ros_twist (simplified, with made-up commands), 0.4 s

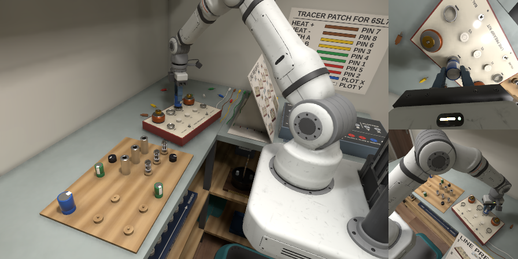R 580 -332 110, -1 1 -100, -66 75 1, 34. Base. Camera 174 556 537, 29 -80 -52, -93 -37 6

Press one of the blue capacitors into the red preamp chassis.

twist: {linear: {x: -0.002, y: -0.004, z: -0.053}, angular: {x: 0.00, y: 0.00, z: 0.00}}
gripper: {position: 0.024}
cmd_vel: {linear: {x: 0.000, y: 0.000}, angular: {z: 0.000}}
